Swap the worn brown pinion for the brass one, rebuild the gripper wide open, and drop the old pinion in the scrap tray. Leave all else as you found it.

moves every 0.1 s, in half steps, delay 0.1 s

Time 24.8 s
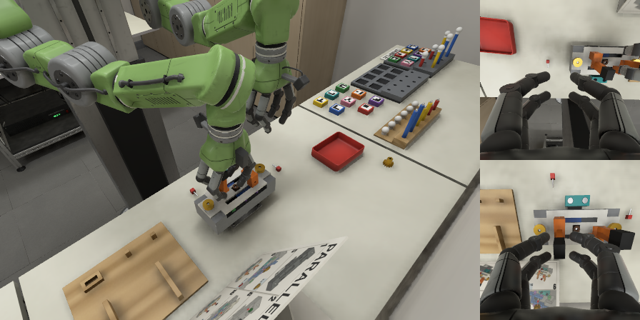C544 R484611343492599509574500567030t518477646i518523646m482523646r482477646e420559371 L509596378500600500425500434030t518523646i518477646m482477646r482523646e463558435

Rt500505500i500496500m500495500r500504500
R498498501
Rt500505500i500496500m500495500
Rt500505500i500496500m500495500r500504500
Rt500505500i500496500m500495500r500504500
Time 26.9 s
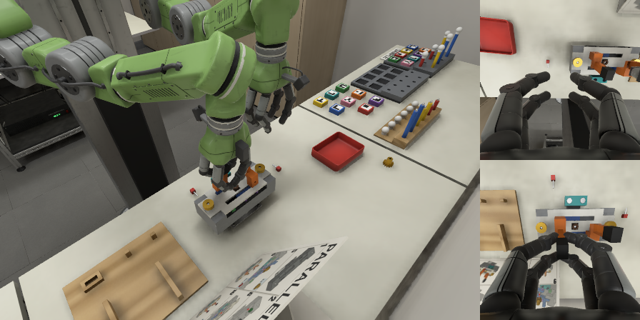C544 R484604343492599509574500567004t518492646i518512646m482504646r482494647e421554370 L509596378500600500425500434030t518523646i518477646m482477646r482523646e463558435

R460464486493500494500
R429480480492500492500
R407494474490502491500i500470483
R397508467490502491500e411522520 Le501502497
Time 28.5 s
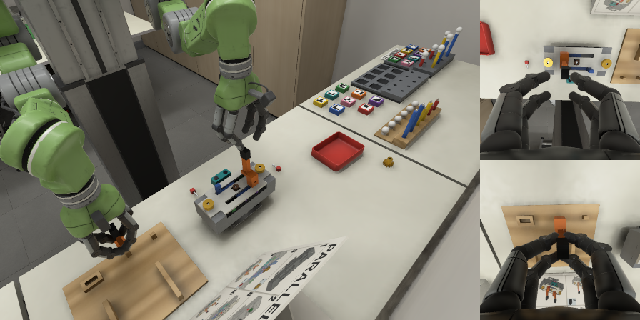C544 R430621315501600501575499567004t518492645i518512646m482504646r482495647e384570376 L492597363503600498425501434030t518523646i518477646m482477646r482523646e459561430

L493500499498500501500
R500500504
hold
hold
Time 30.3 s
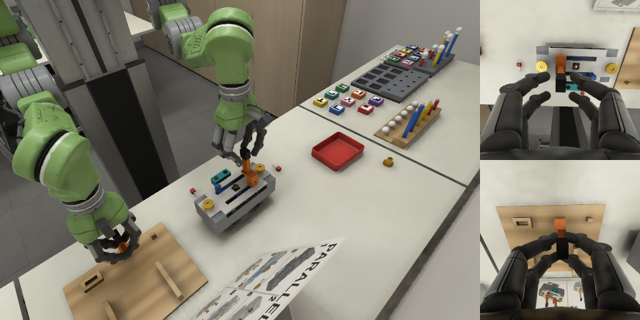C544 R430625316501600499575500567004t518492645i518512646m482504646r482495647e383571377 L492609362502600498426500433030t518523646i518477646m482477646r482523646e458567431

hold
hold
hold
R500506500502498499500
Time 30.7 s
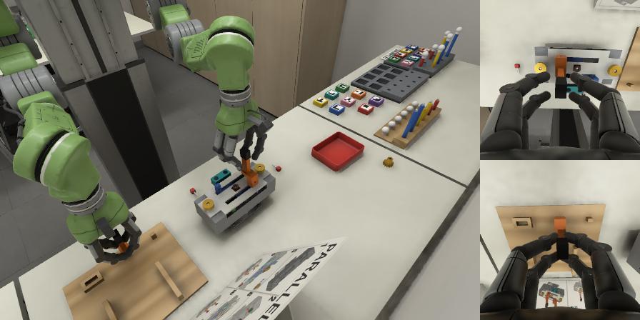C544 R430626316501600499575500567004t518492645i518512646m482504646r482495647e383571377 L492610363503600497426500433030t518523646i518477646m482477646r482523646e458568431

R499512498504498498500t500518490i500470482
R497514499506498498500
R497510499504500498500
R498506501
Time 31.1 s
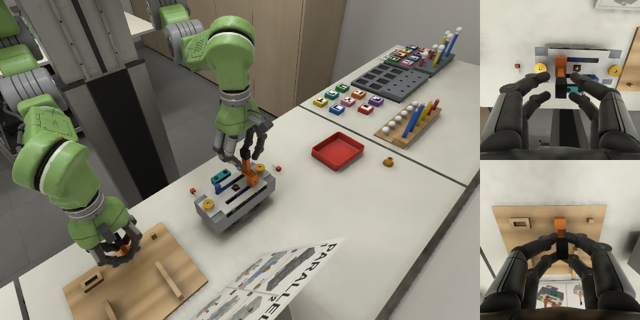C544 R430628315502600502574497567004t518492645i518512645m482504646r482495647e383572376 L492610362503600497426500433030t518523646i518477646m482477646r482523646e458568431

R499502503502500499500
hold
R499498503500500500500
Rt500514493i500477488m500475486r500525486 Lt500497500i500502500m500502500r500498500
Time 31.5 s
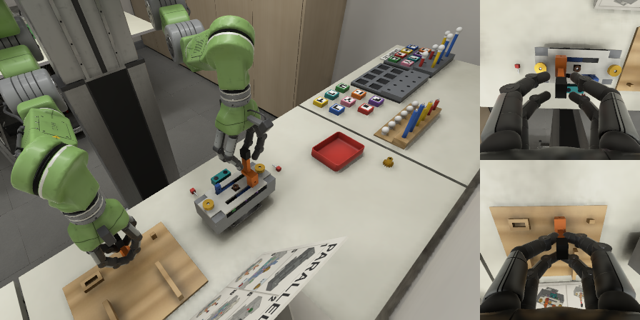C544 R430629315502600503574496567004t518492645i518512645m482504646r482495647e383572376 L492610363503600497426500433030t518523646i518477646m482477646r482523646e458568431

Rt500505498i500492497m500491496r500509496 Lt500495500i500504500m500505500r500495500
Rt500499500i500501500m500501500r500499500 Li500504500
Rt500499500i500501500 Lt500495500i500504500m500505500r500495500
Rt500499500i500501500m500501500r500499500 Lt500495500i500504500m500505500r500495500
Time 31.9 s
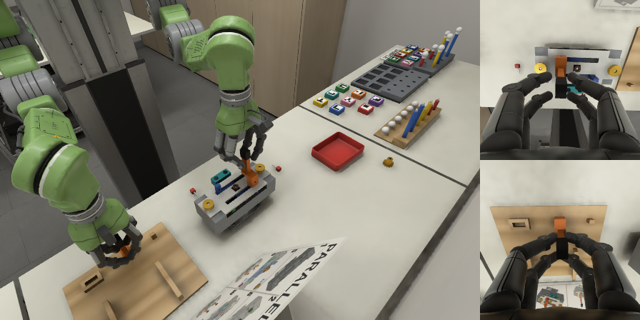C544 R430629315502600503574496567008t518490646i518514646m482506647r482492647e383572376 L492610362503600497426500433020t518517646i518481646m482481646r482519646e458568431

Rt500498499i500501499m500502499r500499499 Lt500495500i500504500m500505500r500495500
Rt500494500i500505500m500506500r500494500 Lt500495500i500504500m500505500r500495500
Rt500488501i500513501m500515500r500486500 Lt500495500i500504500m500505500r500495500
Rt500489501m500516500r500485500 Lt500495500i500504500m500505500r500495500
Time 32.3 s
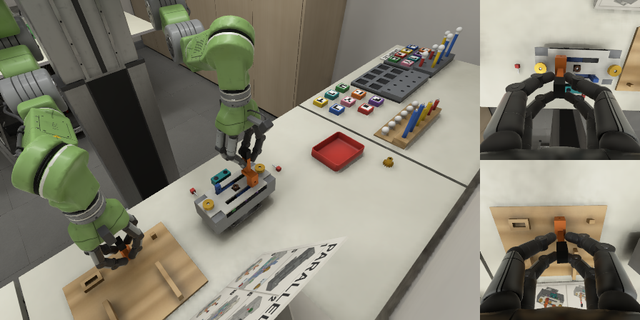C544 R430629315502600503574496567020t518483646i518519646m482513647r482486647e383572376 L492610362503600497426500433009t518511647i518485646m482487647r482513647e458568431

Ri500507501 Lt500495500i500505500m500505500r500495500
Ri500501500 Lt500501500i500499500m500505500r500495500
Rt500499500i500498500m500502500 L499500503m500505500r500495500
Lt500494498i500507498m500505498r500495498
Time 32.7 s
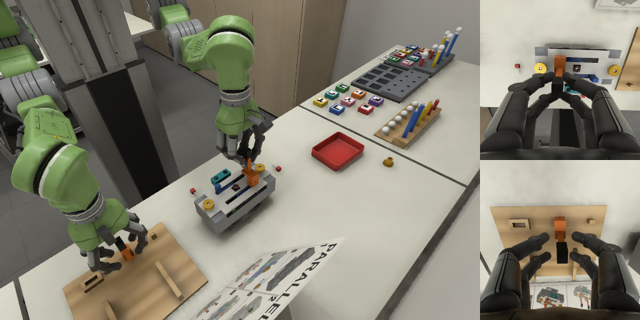C544 R430629315502600503574496567033t518477646i518525647m482524646r482476647e383572376 L492610362503600497426500433009t518511647i518485647m482493647r482507647e458568431

Lt500485493i500520491m500516491r500484491
Lt500478488i500530484m500526483r500474483
Lt500477487i500533481m500528481r500472481
L499496503t500478488m500527483
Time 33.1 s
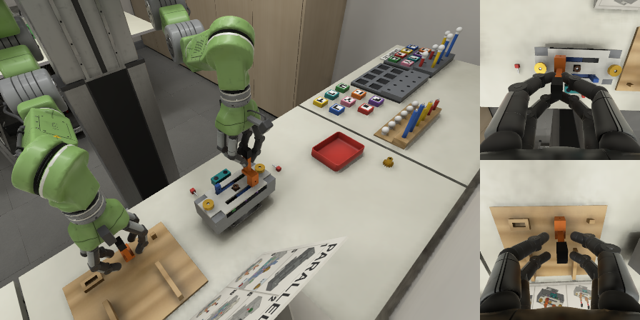C544 R430629315502600503574496567032t518476647i518524647m482524646r482476647e383572376 L492610363503600497426500433004t518507646i518487646m482495645r482505645e458568431

L499482503m500527483r500473483
L499466503
L497452503
L492450501
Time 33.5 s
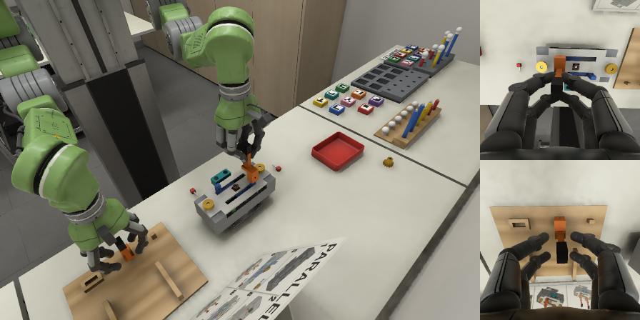C544 R430629315502600503574496567032t518476647i518524647m482524646r482476647e383572376 L492604363503600497426500433003t518507646i518488646m482495645r482505645e458565431

L472458486503500501500
R500496500 L446472468504500505500
R500480500 L420486458504500505500
R498460501 L403496454503500503500
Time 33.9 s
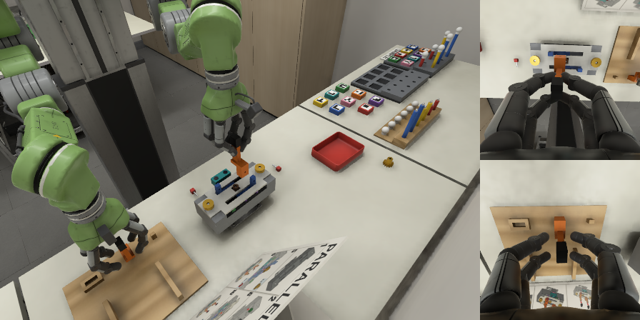C544 R430627315502600503574496567032t518476647i518524647m482524646r482476647e384571376 L482598357501600499426500433003t518507646i518488646m482495645r482505645e456560426

R496438502 L394502458
R494426500498502501500e500482496 L393504460e467498477
R482436494497508503500e500476496 L393512462e467496479
R470458486495516504500 L396522463e466506475
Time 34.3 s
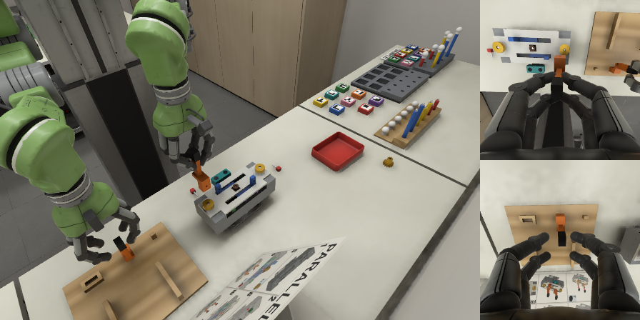C544 R429615314502600501575498566032t518476647i518524647m482524646r482476647e383567375 L461600348501600501426501433003t518507646i518488646m482495645r482505645e449559421

R465478478497526503500 L401542465e469522478
R465492473499534503500 L409558469
R470494469501540502500 L419564471
R472498468501540502500e501494482 L426562474e485524491
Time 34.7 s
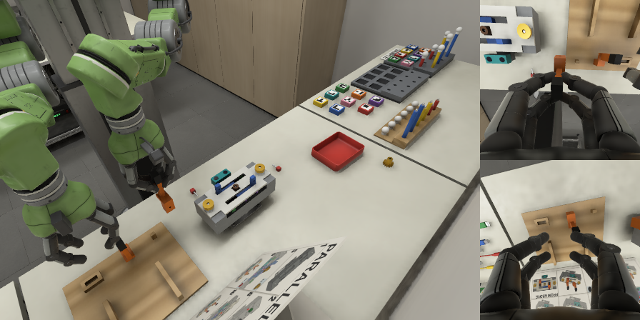C544 R422612309500600500588500547032t518476647i518524647m482524646r482476647e383566373 L441610341501600501426501433003t518507646i518488646m482495645r482505645e443564416

R474498470498540501500 L443560483
R473498472498540501500 L461552490
R473498472500540500500 L481540497
R473498472500540500500 L494526500
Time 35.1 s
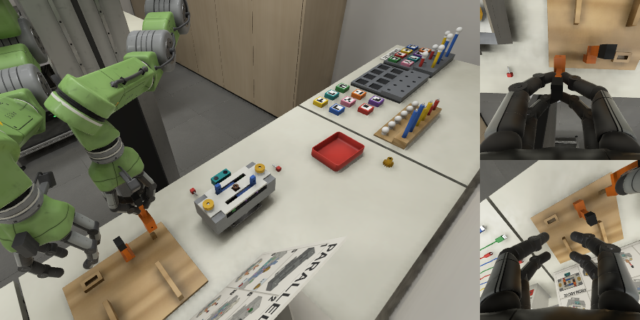C544 R416612302500600500598500520032t518476647i518524647m482524646r482476647e382566370 L432621339501600501426501433003t518507646i518488646m482495645r482505645e439567414

R475498471500540500500
R473498472498540501500
R475498471498538501500
R474498474498536501500 L502500504
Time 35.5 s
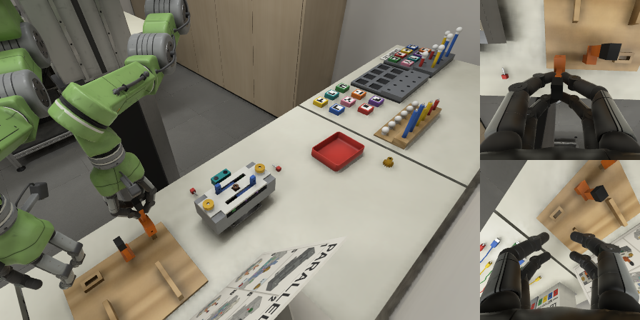C544 R411612296500600500600500492032t518476647i518524647m482524646r482476647e382567365 L432623338500600500426500433003t518507646i518488646m482495645r482505645e440568415

R481498480500528500500
R486498488500518500500
R494498496500510500500
hold
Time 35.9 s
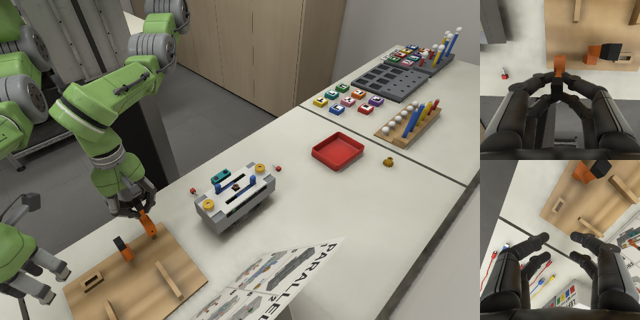C544 R407612292500600500597500477032t518476647i518524647m482524646r482476647e381567363 L432623338500600500426500433003t518507646i518488646m482495645r482505645e440569415

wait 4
R500498504
hold
R502498504
hold
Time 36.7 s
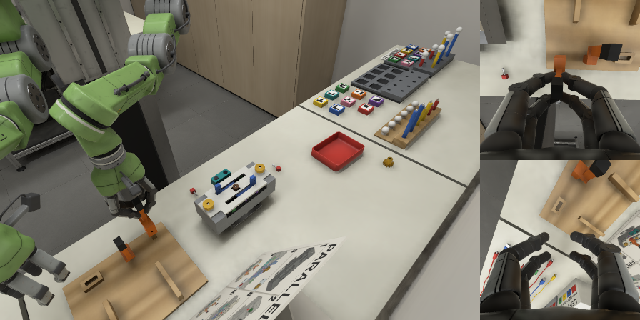C544 R408612293500600500597500477032t518476647i518524647m482524646r482476647e381568363 L432623338500600500426500433003t518507646i518488646m482495645r482505645e440569415

hold
L497502499503498497500
L496508495507498495500
L497514497
L500514500
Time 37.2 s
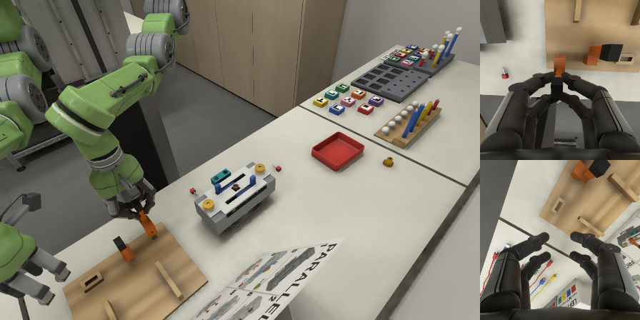C544 R408612293500600500597500477032t518476647i518524647m482524646r482476647e382568363 L432624338502600503426504433003t518507646i518488646m482495645r482505645e439568412

L500510504
hold
hold
L501498502
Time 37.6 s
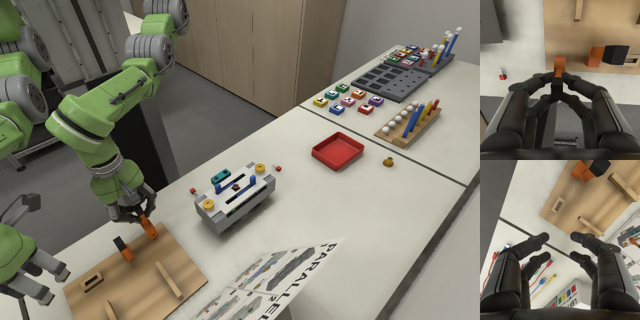C544 R408612293500600500597500477032t518476647i518524647m482524646r482476647e381568363 L432626338502600503426504433003t518507646i518488646m482495645r482505645e439568412

hold
L501504502
L501510502
L499512503
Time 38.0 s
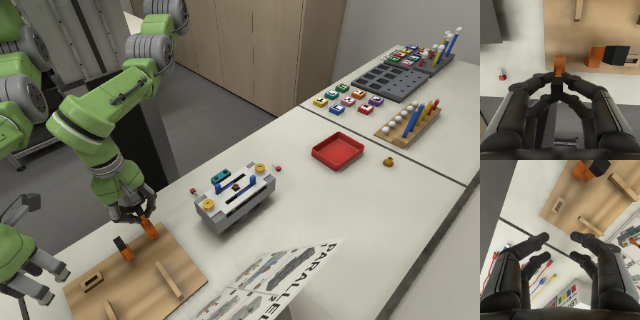C544 R408612292500600500597500477032t518476647i518524647m482524646r482476647e381568363 L432627338502600503426504433003t518507646i518488646m482495645r482505645e439569412

L499508503
L499504503
hold
hold
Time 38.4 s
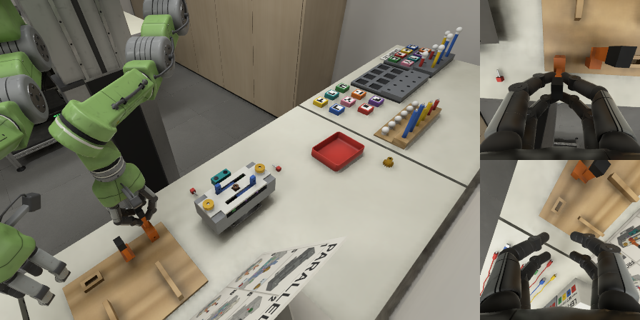C544 R408612293500600500597500477032t518476647i518524647m482524646r482476647e381568363 L432629338502600503426504433003t518507646i518488646m482495645r482505645e439569412

hold
Rt500505500i500495500m500495500r500505500 Lt500489495i500518492m500515492r500485492
Lt500501500i500501500m500501500r500499500
Rt500505500i500495500m500495500r500505500 Li500499500m500499500r500501500
Rt500504500i500495500m500495500r500505500 Lt500501500i500498500m500499500r500501500
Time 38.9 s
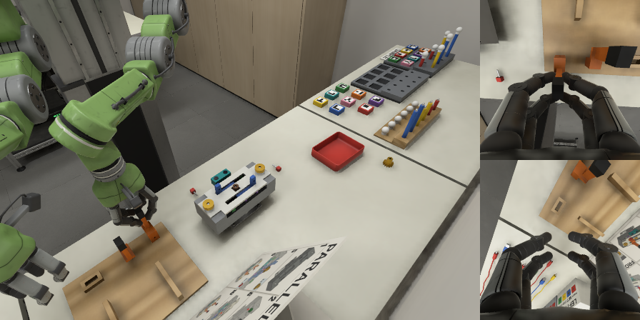C544 R408612293500600500597500477022t518481646i518520647m482519646r482480647e381568363 L432629338502600503426504433007t518509647i518486647m482493646r482507646e439569412

Rt500505498i500492497m500492497r500509497 Lt500501499m500499499r500501499
Rt500502500i500498500m500499500r500502500 Lt500502499i500498499m500498499r500502499
Rt500506498i500492497m500492497r500508497 Lt500509500i500492500m500490501r500510501
Rt500513495i500482493m500482493r500518492 Lt500513500i500488500m500485501r500515501
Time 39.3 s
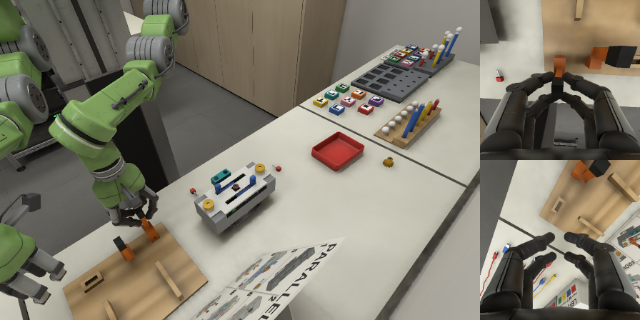C544 R408612293500600500597500477012t518486646i518514645m482514645r482486645e382568363 L432629338502600503426504433014t518513646i518483646m482490645r482510645e439569412

Rt500498501i500502501m500502501r500498501 Li500491500m500487501r500513501
Lt500506500i500497500
Ri500510504 Li500501500m500496500r500504500
hold
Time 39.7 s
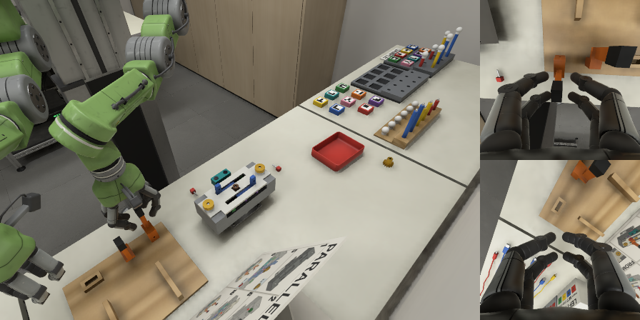C544 R408612293500600500597500477014t518485646i518514646m482514646r482486646e381568363 L432629338502600503426504433033t518524646i518475646m482477646r482523646e439569412

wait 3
L502498504
L502488504
L501472502
R506498510498502501500 L502448504
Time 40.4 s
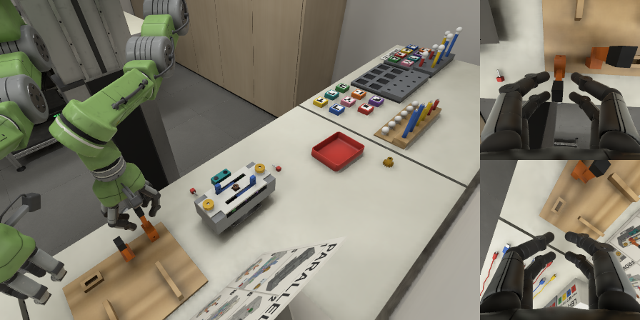C544 R408612293500600500597500477016t518484647i518516647m482516646r482485646e381568363 L432627338502600503426504433032t518524646i518476646m482476646r482524646e439568412

R521498519498506501500 L505426507
R542500534500512500500 L528430514500502500500
R567500552500520500500 L564460530500506500500
R583502565500526500500 L594488543500510500500
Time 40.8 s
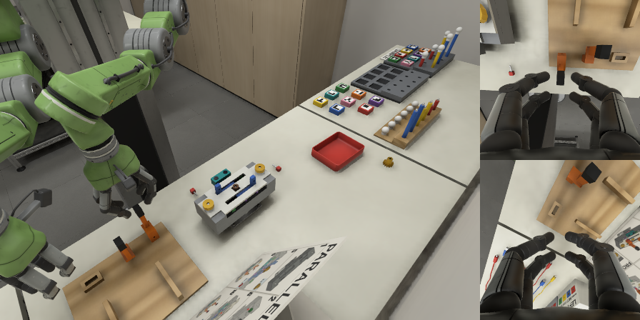C544 R413612297500600500596500471016t518484647i518516647m482516646r482485646e384569366 L436615339502600502426503433032t518524646i518476646m482476646r482524646e441564415

R590502571500528500500 L606498547500512500500
R590502571500528500500 L606500547498512501500
R590504571501528497500 L603500546500512500500
R589502569501528497500 L603500546500512500500
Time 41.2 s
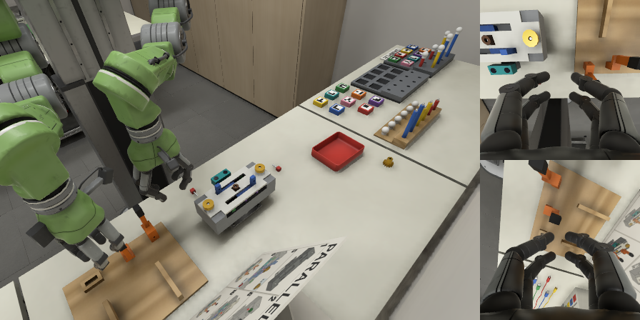C544 R432613311499600499588501453016t518484647i518516647m482516646r482485646e389573371 L457614348501600501420502440032t518524646i518476646m482476646r482524646e449565424

R589502569501528497500 L603500546500512500500
R589502569500528500500e539504510 L603500546500512500500
R590502571502528499500e541496509 L603500546500512500500
R587500568501528497500e542496508 L601500545500510500500
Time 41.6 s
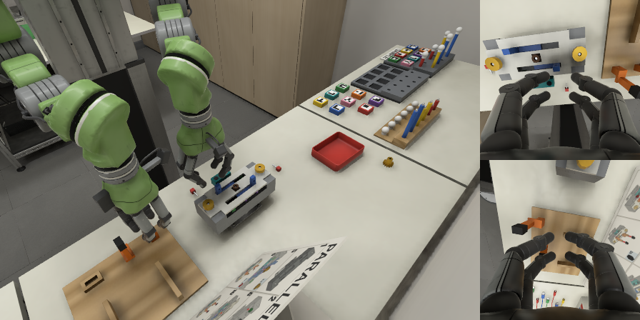C544 R451614324499600499577500436016t518484647i518516647m482516646r482485646e396573373 L478614356501600500415501447032t518524646i518476646m482476646r482524646e455564429

R581502564499526498500e541500509 L596500543500510500500
R571502555499522498500e538500508 L582498535500510500500
R558500545501518497500 L566498529500508500500
R540500533501514497500 L548500521499506498500
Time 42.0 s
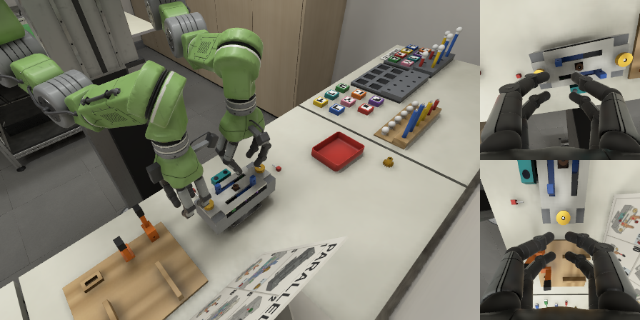C544 R467614336499600499564500423016t518484647i518516647m482516646r482485646e404573375 L497615364499600500412499453032t518524646i518476646m482476646r482524646e461563431

R526500522501508497500 L530498516
R512500512499504498500 L515498509
L504498505
R498498501
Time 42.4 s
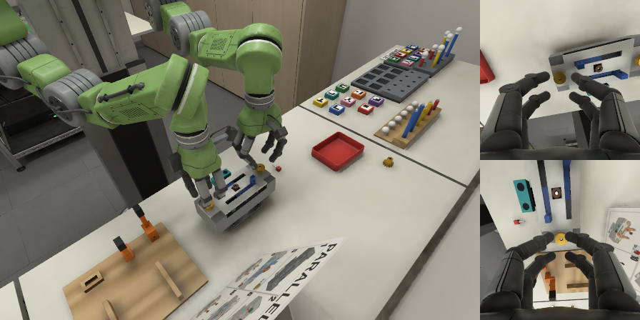C544 R472615340500600499560500420016t518484647i518516647m482516646r482485646e407574375 L503614367500600499411500455032t518524646i518476646m482476646r482524646e462563431

hold
hold
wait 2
R496498502
R496498500
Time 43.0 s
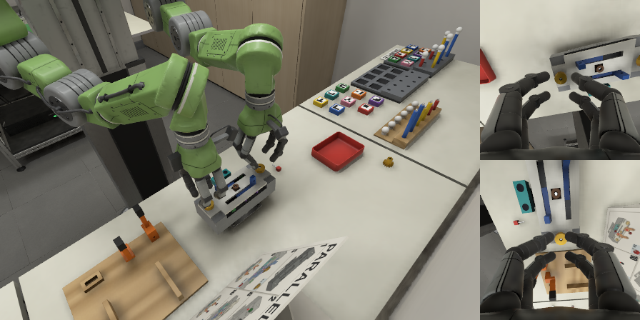C544 R472615340500600500560500420016t518484647i518516647m482516646r482485646e407574375 L503615367500600500411500455032t518524646i518476646m482476646r482524646e462563431

hold
hold
hold
R498506501500510500500 L497510499500514500500t500496500i500504500m500504500r500496500
R500512500500520500500 L497522499500528500500
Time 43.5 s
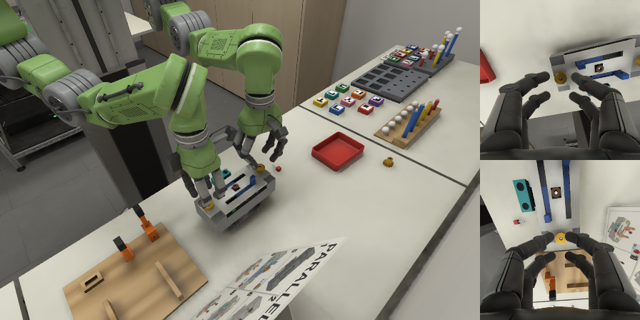C544 R472615340500600500560500420016t518484647i518516647m482516646r482485646e407574375 L503615367500600500411500455032t518524646i518476646m482476646r482524646e462563431

R500518500500528500500e499504498 L496532500500536500500t500496500i500504500m500504500r500496500
R500520500502530499500 L497534499500534500500t500496500i500504500m500504500r500496500
R500524500500528500500 L498528501500522500500t500496500i500504500m500504500r500496500
R500526500500524500500 L499520503t500499500i500501500m500501500r500499500
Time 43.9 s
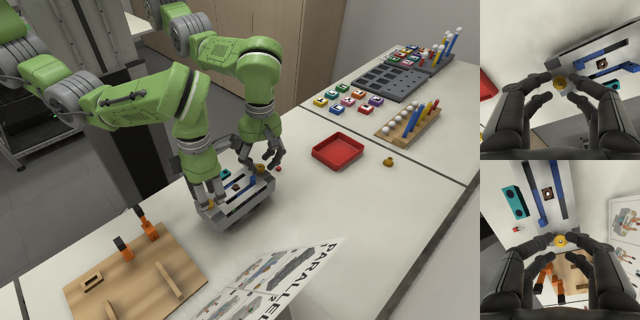C544 R472619340500600500543500410016t518484647i518516647m482516646r482485646e407576375 L503621366500600500403500477021t518518646i518481646m482481646r482519646e462565431

R499522503499514498500 Lt500495499i500508498m500508498r500492498
R498514501499506498500 L498502501t500499500i500502500m500501500r500499500
R498506501 Lt500495498i500508497m500508497r500492497
Lt500487495i500518492m500518492r500482492
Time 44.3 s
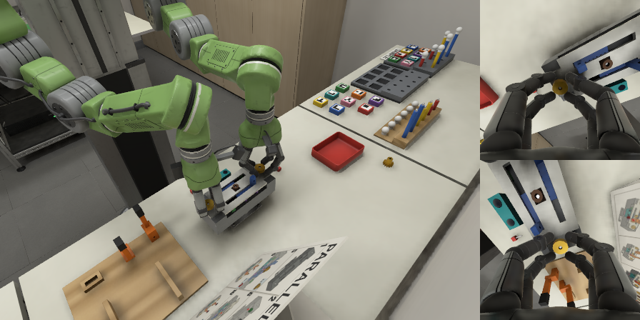C544 R473623340500600500534500406016t518484647i518516647m482516646r482485646e406578375 L503623366500600500402500479013t518515646i518486646m482486645r482514645e462566431

Lt500498500i500503500m500503500r500497500
Lt500506503i500492504m500492504r500508504
Rt500503500i500497500m500498500r500502500 Lt500504503i500494504m500494504r500506504
Rt500505500i500495500m500496500r500504500 Lt500498501i500501502m500501502r500499502
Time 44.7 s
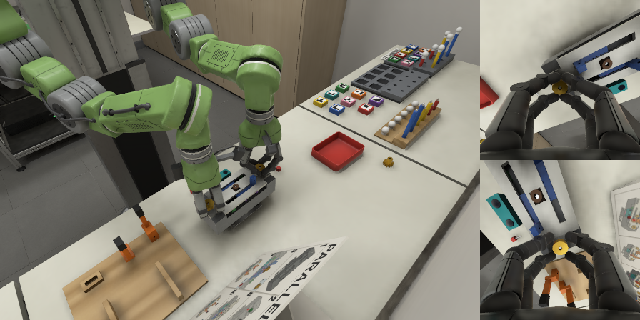C544 R473623340500600500535500406016t518484647i518516647m482516646r482485646e406578375 L503623366500600500402500479008t518513646i518489646m482488646r482512646e462566431

Rt500505500i500495500r500505500
Rt500505500i500495500m500496500r500505500 Lt500495500i500505500m500505500r500495500
Rt500505500i500495500m500496500r500505500 Lt500496500i500505500m500501500r500495500
Rt500505500i500495500m500496500r500505500 Lt500496501i500504500r500500499
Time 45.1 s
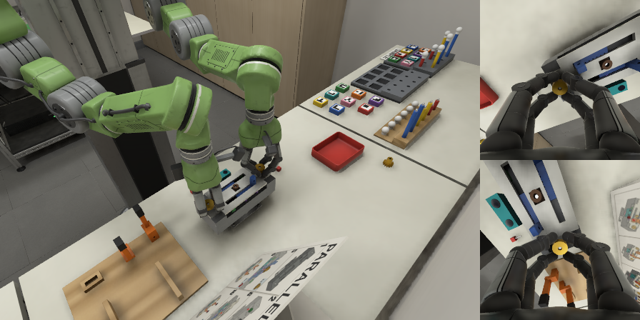C544 R473623340500600500535500406003t518491647i518510647m482511646r482490647e406578375 L503623366500600500402500479000t518508646i518492647m482490647r482510647e462566431

R498500501500492500500t500504500i500495500m500496500r500505500 L498498501500492500500t500495498i500508496m500510496r500491496
R498500501500454500500t500501500i500498500m500499500r500501500 L498498501500456500500t500485492i500523487m500525487r500476487
R498500501500412500500t500510494i500484491m500486493r500515492 L498498501500416500500t500480488i500530482m500530483r500470483
R498500501500388500500t500520487i500470480m500472483r500529481 L500498500500394500500t500478487i500532479m500532480r500469480
